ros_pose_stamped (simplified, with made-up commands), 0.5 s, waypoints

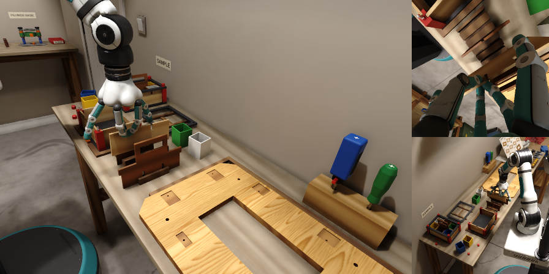R 336 -416 149, 0 0 -100, -17 -99 0, 2, tips 0 -7 145, 90 -29 144, 6 8 146, -6 8 146, -90 -29 145. Base. Camera 19 -942 484, 68 53 -51, 64 -77 7
pose: {position: {x: 0.3358, y: -0.4164, z: 0.1490}, orientation: {x: 0.996, y: -0.084, z: 0.001, w: 0.001}}
gripper: {position: 0.0020}
thumb: {thumb_x: 0.0000, thumb_y: -0.0074, thumb_z: 0.1455}
index: {index_x: 0.0903, index_y: -0.0291, index_z: 0.1444}
middle: {middle_x: 0.0056, middle_y: 0.0081, middle_z: 0.1457}
ring: {ring_x: -0.0055, ring_y: 0.0080, ring_z: 0.1459}
little: {little_x: -0.0896, little_y: -0.0293, little_z: 0.1451}
base: {forward: 0.0000, left: 0.0000, turn_left: 0.000}

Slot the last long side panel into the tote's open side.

pose: {position: {x: 0.3790, y: -0.3591, z: 0.1917}, orientation: {x: 0.989, y: 0.150, z: 0.004, w: -0.005}}
gripper: {position: 0.0201}
thumb: {thumb_x: 0.0000, thumb_y: 0.0200, thumb_z: 0.1236}
index: {index_x: 0.0909, index_y: -0.0293, index_z: 0.1442}
middle: {middle_x: -0.0097, middle_y: -0.0133, middle_z: 0.1260}
ring: {ring_x: 0.0106, ring_y: -0.0140, ring_z: 0.1253}
little: {little_x: -0.0898, little_y: -0.0291, little_z: 0.1447}
base: {forward: 0.0000, left: -0.0002, turn_left: 0.000}
